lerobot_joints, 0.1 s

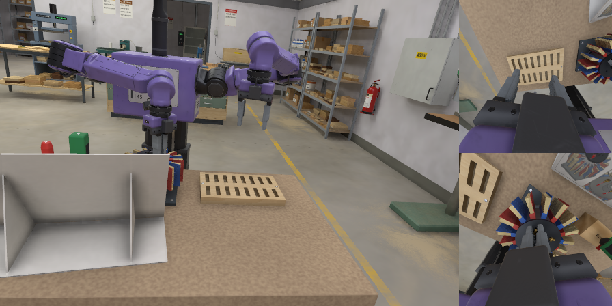R joints 104 -1 80 82 -45 -98 57, 432 113 159, 0 0 -100, 81 -59 0, 10. L joints 154 73 42 106 -27 -125 61, 439 392 291, 0 0 -100, -17 -99 0, 63. Torso joints 781. Base. Camera 1295 350 515, -93 -2 -36, -6 99 10
{"right_j1.pos": 103.5, "right_j2.pos": -1.2, "right_j3.pos": 79.7, "right_j4.pos": 82.4, "right_j5.pos": -45.4, "right_j6.pos": -97.8, "right_j7.pos": 57.1, "right_grip.pos": 10, "left_j1.pos": 154.3, "left_j2.pos": 73.0, "left_j3.pos": 42.3, "left_j4.pos": 105.9, "left_j5.pos": -27.2, "left_j6.pos": -124.5, "left_j7.pos": 61.0, "left_grip.pos": 67, "t1.pos": 781.2, "forward.pos": 0.0, "left.pos": 0.0, "turn_left.pos": 0.0}

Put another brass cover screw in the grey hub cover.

{"right_j1.pos": 103.2, "right_j2.pos": -1.1, "right_j3.pos": 79.4, "right_j4.pos": 82.6, "right_j5.pos": -45.9, "right_j6.pos": -97.4, "right_j7.pos": 57.0, "right_grip.pos": 0, "left_j1.pos": 154.3, "left_j2.pos": 73.0, "left_j3.pos": 42.3, "left_j4.pos": 105.9, "left_j5.pos": -27.2, "left_j6.pos": -124.5, "left_j7.pos": 61.0, "left_grip.pos": 67, "t1.pos": 781.2, "forward.pos": -0.1, "left.pos": 0.0, "turn_left.pos": 0.0}
